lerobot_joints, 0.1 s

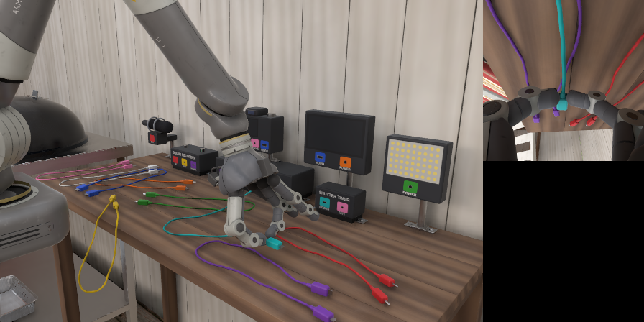R joints 43 18 9 127 -53 30 -1, 421 -331 52, 7 -36 -93, 100 -1 7, 8, tips 0 -17 159, 30 126 155, 0 14 160, -30 116 164. Torso joints 718. Base. Camera -116 -783 392, 70 67 -25, 69 -72 0
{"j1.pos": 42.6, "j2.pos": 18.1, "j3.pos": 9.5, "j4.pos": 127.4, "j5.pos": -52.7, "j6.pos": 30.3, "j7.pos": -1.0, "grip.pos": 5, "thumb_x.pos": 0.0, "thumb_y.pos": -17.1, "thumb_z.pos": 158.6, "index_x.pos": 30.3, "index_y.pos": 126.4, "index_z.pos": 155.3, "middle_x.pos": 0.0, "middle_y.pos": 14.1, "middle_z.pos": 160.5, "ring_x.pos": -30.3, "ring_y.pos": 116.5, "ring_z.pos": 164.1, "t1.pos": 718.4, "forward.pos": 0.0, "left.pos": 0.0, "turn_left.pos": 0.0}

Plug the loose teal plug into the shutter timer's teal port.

{"j1.pos": 46.6, "j2.pos": 16.6, "j3.pos": 14.5, "j4.pos": 126.4, "j5.pos": -48.6, "j6.pos": 29.2, "j7.pos": -16.4, "grip.pos": 0, "thumb_x.pos": 0.0, "thumb_y.pos": -4.0, "thumb_z.pos": 149.7, "index_x.pos": 30.3, "index_y.pos": 126.7, "index_z.pos": 155.6, "middle_x.pos": 0.0, "middle_y.pos": -6.8, "middle_z.pos": 147.3, "ring_x.pos": -30.3, "ring_y.pos": 120.4, "ring_z.pos": 160.6, "t1.pos": 718.4, "forward.pos": 0.0, "left.pos": 0.0, "turn_left.pos": 0.0}
